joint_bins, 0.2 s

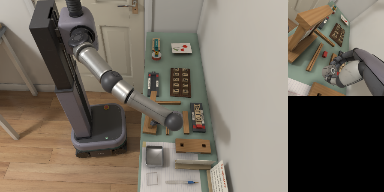R joints 99 66 53 37 153 84 75, 462 -492 144, 0 0 -100, 42 91 0, 23, tips 12 20 105, 20 55 105, 6 57 105, -8 36 47. Torso joints 802. Base. Camera 269 -1037 1075, 7 61 -79, 99 -11 0

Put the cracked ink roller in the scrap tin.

130 129 128 131 126 127 130 26 128 128 128 128 128 128 128 128 128 128 128 128 128 122 89 128
